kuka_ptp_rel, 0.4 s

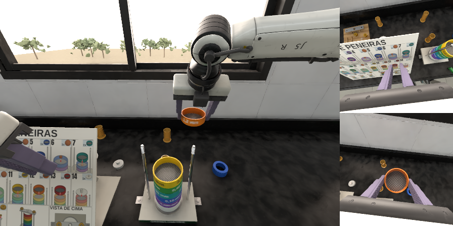R joints 130 32 -109 104 -86 81 82, 529 -150 1143, 49 -11 -86, -22 -98 0, 81. L joints 119 64 -84 129 -77 95 58, 388 231 1129, 35 -6 -93, -16 -99 0, 25. Torso joints 379. Base. Head -9 30. Camera 160 -14 1373, 86 -13 -50, -15 -99 0

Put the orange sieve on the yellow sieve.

R: PTP_REL {A1 6.37, A2 -6.72, A3 6.11, A4 2.43, A5 8.72, A6 4.89, A7 6.86}
R: GRIP(76.5)
L: PTP_REL {A1 -0.12, A2 0.04, A3 -0.07, A4 0.13, A5 -0.15, A6 -0.12, A7 0.06}
SET_torso({t1 1.2})
